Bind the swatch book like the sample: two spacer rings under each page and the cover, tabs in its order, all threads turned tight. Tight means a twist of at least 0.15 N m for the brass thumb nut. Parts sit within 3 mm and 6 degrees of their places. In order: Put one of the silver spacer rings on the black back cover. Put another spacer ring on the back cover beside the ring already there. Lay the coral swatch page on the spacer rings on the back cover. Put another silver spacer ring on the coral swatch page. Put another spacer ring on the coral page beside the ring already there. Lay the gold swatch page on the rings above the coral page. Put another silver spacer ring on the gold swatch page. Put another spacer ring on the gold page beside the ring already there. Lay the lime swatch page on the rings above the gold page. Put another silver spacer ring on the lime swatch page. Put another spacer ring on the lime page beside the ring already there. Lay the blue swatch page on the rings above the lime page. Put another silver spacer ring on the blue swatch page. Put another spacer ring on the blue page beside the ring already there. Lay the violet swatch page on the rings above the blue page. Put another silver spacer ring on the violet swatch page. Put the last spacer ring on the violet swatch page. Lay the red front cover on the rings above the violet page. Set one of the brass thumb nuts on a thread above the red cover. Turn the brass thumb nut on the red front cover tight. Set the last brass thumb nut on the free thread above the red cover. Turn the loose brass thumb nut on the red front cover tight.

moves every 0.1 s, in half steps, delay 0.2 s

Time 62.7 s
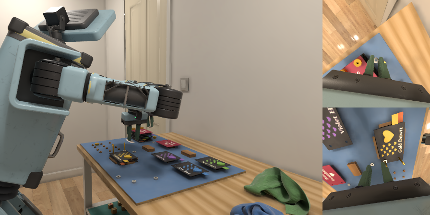C506 R473568509491599514415500448028e505516429 L483567598506597522597500475013e403504586

R594504473496500498540 L464498402499478502500e494492504
R596506472496500496540 L465500400500478500500e500494500
R594506473496500496540 L467500401498476499500e506498496
R593504475496500496528 L465502400497476501500
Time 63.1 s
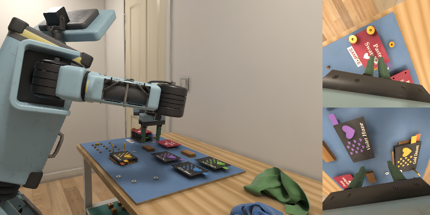C506 R491569504492599512415500448071e508514422 L475566579503597523599500490013e400503588

R593504475495500497500 L465502400497476501500
R592506472495502497500 L464500402499478502500
R592506472496502496500 L464500402499478502500
R594504473496500496500 L464500402500476500500e533504478
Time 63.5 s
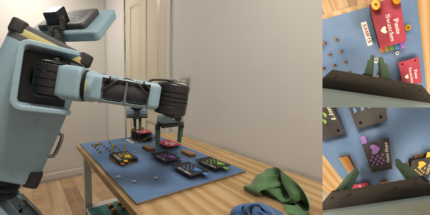C506 R514570497495600507415499448106e509512416 L466566555498597523600500510013e404503586

R593504475496500496500 L466500403498476499500e535504475
R591508474496500496500 L466500403497476501500e539508470
R588516475495500497500 L463500404499476502500
R578530478495500497500 L464500402500478500500
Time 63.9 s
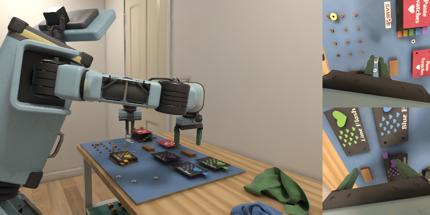C506 R532571492497600504415500448106e509512416 L459566536495597522597499525013e409504582

R562538484497500496500 L465498404500478500500
R537542489497500496500 L466500412499476502500
R516534495497500496500 L473500424498478499500
R506522501 L478500440498484499500
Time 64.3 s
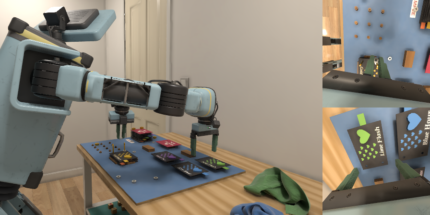C506 R548578488499600501415499448106e508513421 L451566515491597521591500541013e419507573

R502512501 L486500462500488500500e519500476
L491500478499492502500
L496500489
L499500497500498500500
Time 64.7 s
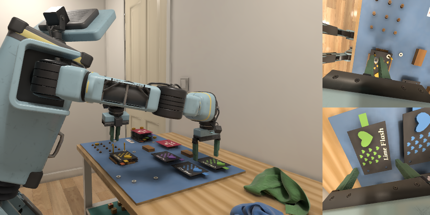C506 R549582487500600500415500448106e507515423 L446566504488597519586500552013e425509565

hold
hold
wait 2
R500510500 L496504507
R500518500500500500490 L491508513
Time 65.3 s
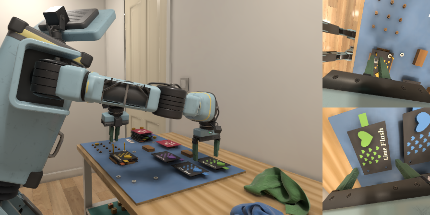C506 R549582487500600500415500448106e507516423 L446566503488597519585500552013e426509565

R499516502 L492512512
R501506503500500500473 L494512508
L496512503
R500502500 L499512502
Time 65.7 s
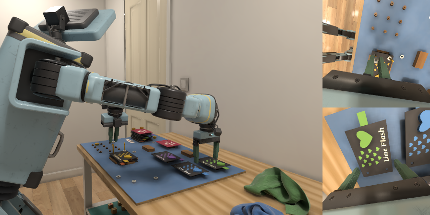C506 R549585488500600500415500448089e506517424 L445568505488597519585500552013e424510567

L502514501
L500516500
L500522500
L500530500
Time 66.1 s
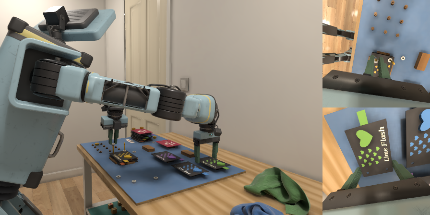C506 R549585488500600500415500448087e506517424 L445571506488597519585500553013e423512567

L500534500
L500534500
L500526500
L500514500500500500515
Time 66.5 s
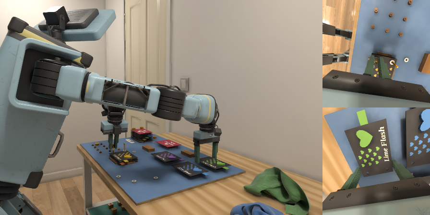C506 R549585488500600500415500448087e506517424 L445576506488597519585500553013e423515567

L500506500
hold
hold
hold
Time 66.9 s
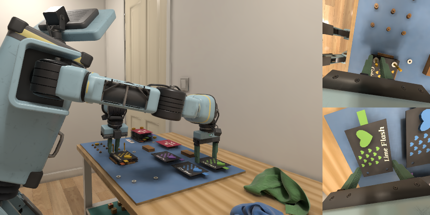C506 R549585488500600500415500448087e506517424 L445580506488597519585500553028e423517567

hold
R496486500 L500484500498500499500
R487472500e507480486 L500464500496500498500
R462460504 L503440504496500496500
R436462508 L508426511496500496500
